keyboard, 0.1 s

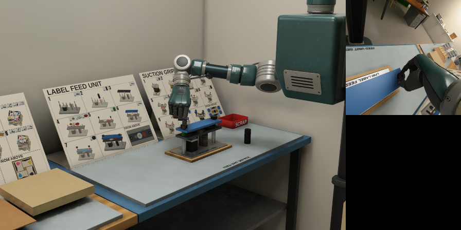R 38 463 1595, -2 100 0, -8 0 -100, 10, tips 17 29 124, 16 63 125, 7 45 63, -11 43 56, -22 42 51. Base. Camera 597, 0 26 97, 100 0 0

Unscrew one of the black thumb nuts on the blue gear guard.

> q5 x10 thumb 1 -6 2 index -1 5 2
